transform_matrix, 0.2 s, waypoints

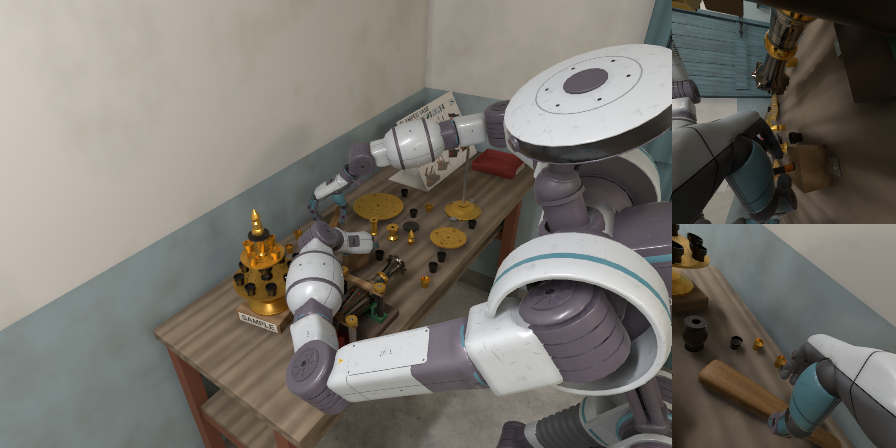R 815 -417 84, 1 0 -100, 96 29 1, 58, tips 22 18 153, 30 97 155, 6 97 155. L 672 -324 68, 41 -67 -62, 85 52 -1, 14, tips 24 -33 133, 26 -82 135, 8 -54 90. Base. Camera 113 775 983, 41 -72 -56, -89 -45 -7
right matrix: -0.290 0.957 0.012 0.815 0.957 0.290 0.002 -0.417 -0.002 0.012 -1.000 0.084; gripper: 0.058; thumb: 0.022 0.018 0.153; index: 0.030 0.097 0.155; middle: 0.006 0.097 0.155
left matrix: -0.328 0.853 0.406 0.672 0.526 0.521 -0.672 -0.324 -0.785 -0.007 -0.620 0.068; gripper: 0.014; thumb: 0.024 -0.033 0.133; index: 0.026 -0.082 0.135; middle: 0.008 -0.054 0.090
base: 0.000 0.000 0.000

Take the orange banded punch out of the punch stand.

right gripper: 0.059; middle: 0.006 0.096 0.154
left matrix: -0.328 0.849 0.414 0.675 0.526 0.528 -0.667 -0.327 -0.785 -0.002 -0.620 0.065; thumb: 0.024 -0.034 0.133; index: 0.025 -0.082 0.135; middle: 0.008 -0.054 0.092
